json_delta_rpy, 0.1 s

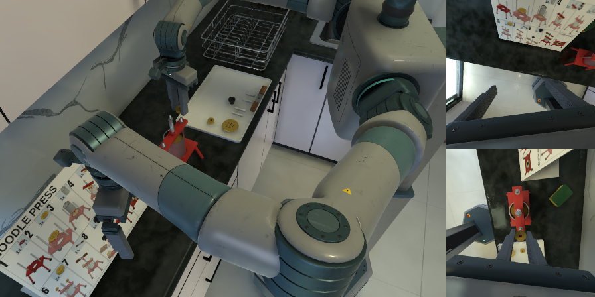R 578 -46 1115, 0 0 -100, 82 -57 0, 28. L 599 412 1230, 0 0 -100, 0 -100 0, 128. Camera 397 749 1891, 3 -64 -77, -100 -6 0

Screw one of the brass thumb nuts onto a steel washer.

{"right": {"position": {"x": 0.3, "y": 0.2, "z": -3.0}, "rotation": {"roll": 0.0, "pitch": 0.0, "yaw": 1.5}, "grip": 0.19}}
